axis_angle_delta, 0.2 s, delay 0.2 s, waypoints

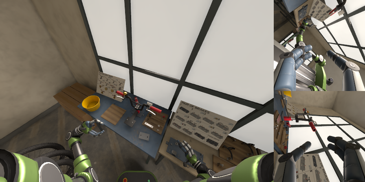R 343 -335 937, 73 53 43, -42 -15 89, 43, tips 0 -31 146, 12 29 147, -12 29 146. L 400 258 1053, -8 -99 9, 73 0 69, 40, tips 0 29 146, 12 -28 147, -12 -28 146. Base. Camera 113 2 1704, 72 1 -69, 1 -100 0

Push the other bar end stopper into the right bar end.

right position: 0.0 0.1 0.0; gripper: 4.3; thumb: 0.0 0.0 0.0; index: 0.0 0.0 0.0; middle: 0.0 0.0 0.0
left position: 0.0 0.1 0.0; rotation: -0.27 0.49 -0.83 0.6; gripper: 4.0; thumb: 0.0 0.0 0.0; index: 0.0 0.0 0.0; middle: 0.0 0.1 0.0
base: -0.7 -5.7 3.5
